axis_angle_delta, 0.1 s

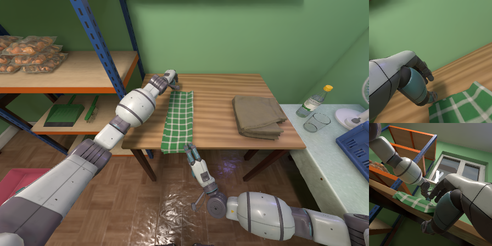R 507 -20 758, 86 40 -33, 30 14 94, 71, tips 21 12 153, 30 103 154, 6 103 154. L 995 66 836, 46 -20 -87, -88 6 -48, 32, tips 21 -32 153, 30 -84 154, 6 -84 155. Base. Head 0 52. Camera 212 0 1385, 62 0 -78, 0 -100 0

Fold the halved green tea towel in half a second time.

right position: 0.0 0.0 0.0; gripper: 7.0; thumb: 0.0 0.0 0.0; index: 0.0 0.0 0.0; middle: 0.0 0.0 0.0
left position: -0.8 1.3 0.0; rotation: 0.38 0.81 0.45 6.5; gripper: 3.1; thumb: 0.1 -0.2 -0.1; index: 0.0 0.3 0.0; middle: 0.0 0.2 0.0
